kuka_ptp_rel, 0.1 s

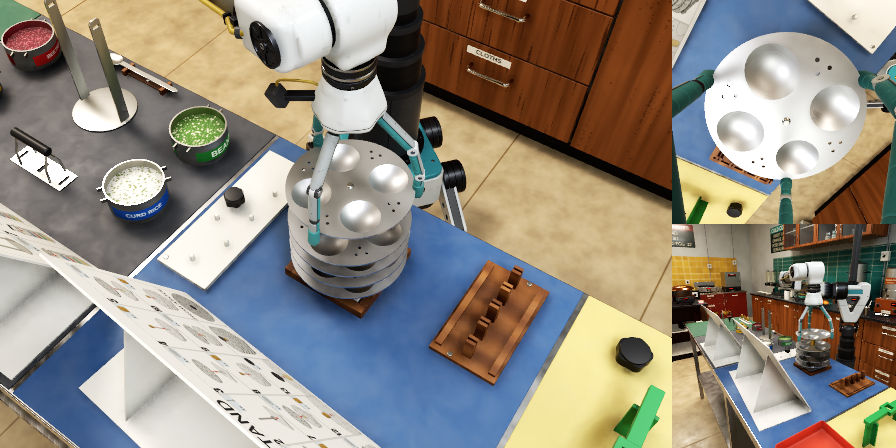R joints 112 46 -99 66 -80 99 68, 644 -302 171, -2 2 -100, -68 74 3, 162, tips 0 -85 200, 75 46 200, -75 47 200. Torso joints 284. Base. Camera 1222 -485 879, -59 17 -79, 28 96 0

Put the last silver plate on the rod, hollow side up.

PTP_REL {A1 -0.20, A2 0.08, A3 -0.03, A4 0.18, A5 -0.06, A6 -0.23, A7 0.07}
GRIP(146.6)
SET_index({index_x -0.9, index_y 1.0, index_z 0.9})
SET_middle({middle_x 0.7, middle_y 1.1, middle_z 0.4})
